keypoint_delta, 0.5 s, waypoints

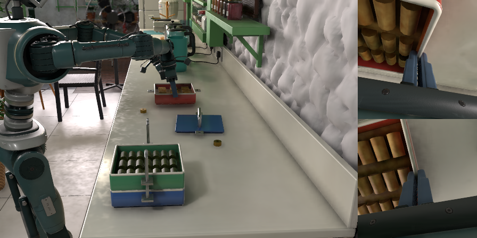R -17 473 1629, 20 98 1, 7 0 -100, 4. L -29 470 1805, 52 85 4, -7 0 100, 4. Base. Camera 534, 0 34 94, 100 0 0

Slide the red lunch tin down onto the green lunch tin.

R474387483504500491499500500 L491389487503499484499499493 B500500500
